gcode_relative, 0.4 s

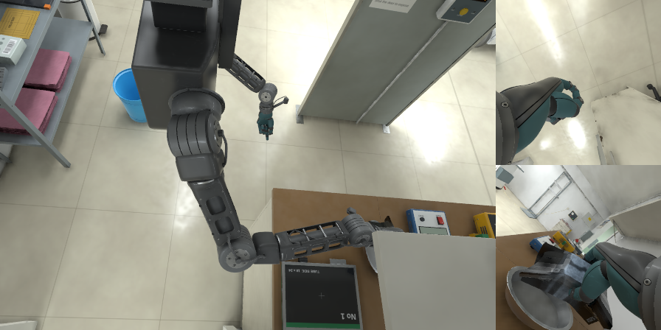R 685 -429 991, 46 -22 -86, 89 7 45, 29, tips 15 23 124, 21 67 125, 4 68 125, -13 63 123. L 357 110 719, 16 -87 -46, 9 -46 89, 0, tips 33 -78 94, 28 -110 121, 6 -40 64, -10 -37 59. Base. Camera 64 -578 1910, 14 41 -90, 99 -2 15

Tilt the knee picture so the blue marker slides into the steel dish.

T1 G91 G1 X1.3 Y-1.2 Z-25.4 A0.0 B0.0 C0.0 S14.7
